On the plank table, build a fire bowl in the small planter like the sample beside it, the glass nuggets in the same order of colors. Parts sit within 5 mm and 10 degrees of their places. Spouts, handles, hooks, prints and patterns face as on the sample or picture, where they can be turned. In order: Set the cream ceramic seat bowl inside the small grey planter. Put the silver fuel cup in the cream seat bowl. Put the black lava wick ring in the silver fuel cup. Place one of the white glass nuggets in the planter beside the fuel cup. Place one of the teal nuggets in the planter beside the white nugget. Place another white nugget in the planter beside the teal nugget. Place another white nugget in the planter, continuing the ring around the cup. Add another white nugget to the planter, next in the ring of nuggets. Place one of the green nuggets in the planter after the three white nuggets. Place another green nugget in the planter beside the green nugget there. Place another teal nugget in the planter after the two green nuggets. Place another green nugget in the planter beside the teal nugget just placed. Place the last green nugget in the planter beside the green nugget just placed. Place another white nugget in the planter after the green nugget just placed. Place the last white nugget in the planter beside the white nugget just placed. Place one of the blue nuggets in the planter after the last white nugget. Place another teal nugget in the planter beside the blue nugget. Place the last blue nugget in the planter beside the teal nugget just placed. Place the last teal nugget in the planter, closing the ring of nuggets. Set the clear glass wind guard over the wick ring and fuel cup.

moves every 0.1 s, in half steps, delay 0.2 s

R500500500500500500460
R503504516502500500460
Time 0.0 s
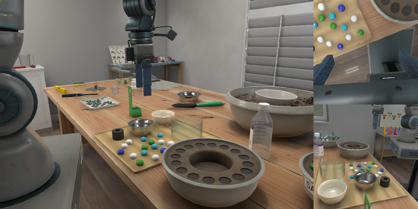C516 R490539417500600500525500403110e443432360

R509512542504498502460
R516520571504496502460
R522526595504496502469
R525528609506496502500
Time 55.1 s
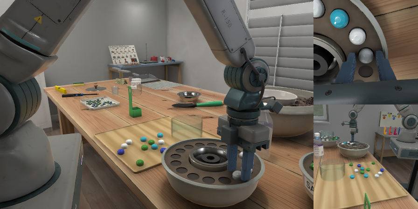C516 R547579372500600500542500409034e493454356

R455470587500504500500
R452488595500504500500
R452506597500504500500
R452512597500504500500e491504545
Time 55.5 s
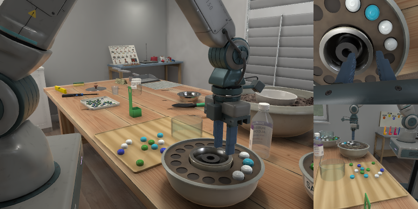C516 R538571389500600500540500408034e483448363

R450516597
R450516597500504502500
R452516597
R452516595500504500500
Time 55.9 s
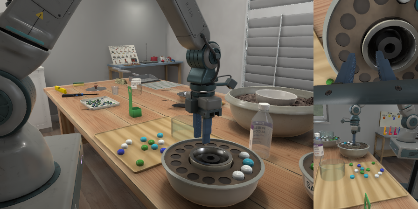C516 R528574409500600500537500407034e482449374

R450516595502504500500
R450516597502504500500
R452516597
R450520595500504500500
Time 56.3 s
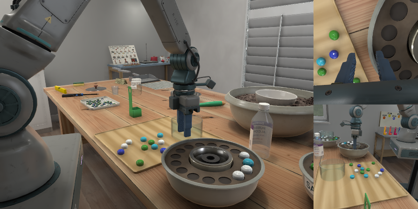C516 R518577429500600500535500406034e479452385

R452524595500504500500
R454530591500504500500
R457544585
R461558577502504500500
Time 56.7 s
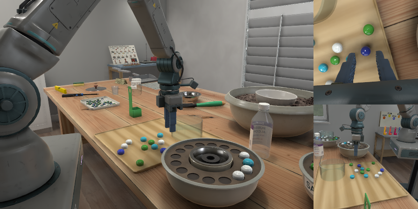C516 R508582448500600499532499405034e476458399

R473564552
R488558527
R496536508502502500500
hold
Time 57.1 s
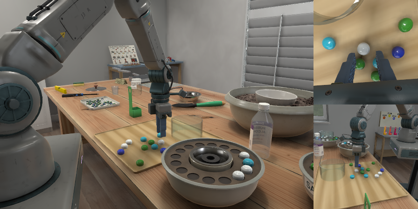C516 R502594460500600500531500405034e476468410

hold
hold
R502512500
R500522500
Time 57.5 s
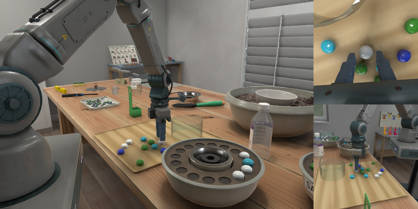C516 R502596460500600500530500405034e476469411

R500524498
R500516500
R500510500
R500504500
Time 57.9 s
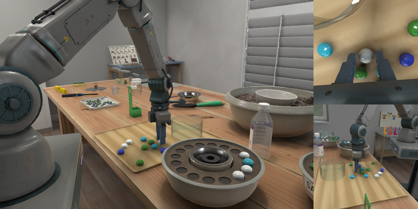C516 R502600460500600500530500405034e477471412

hold
hold
hold
R500500500500500500466
hold
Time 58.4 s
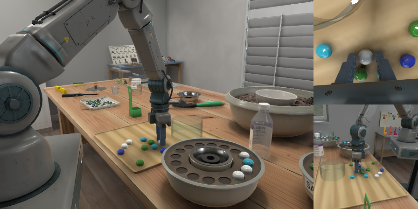C516 R502600460500600500530500405034e477472412

hold
hold
hold
hold
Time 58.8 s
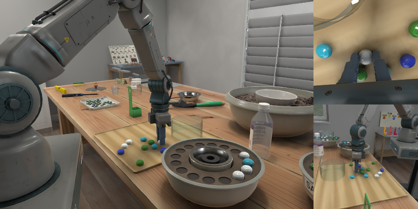C516 R502600460500600500530500405023e477472412

R502476498
R504450492
R510426473500502500500
R519420453
R528426430498502500500
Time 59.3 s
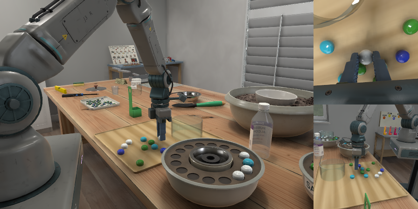C516 R503592458500600500529500404023e475466408

R533440416498502500500
R536454408
R538462403500502500500
R538468401500504500500
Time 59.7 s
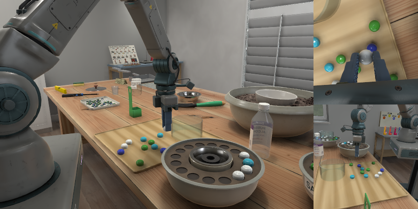C516 R509579442500600500528500404023e475454394

R540474401
R540478399
R540478399498502500500
R540478399
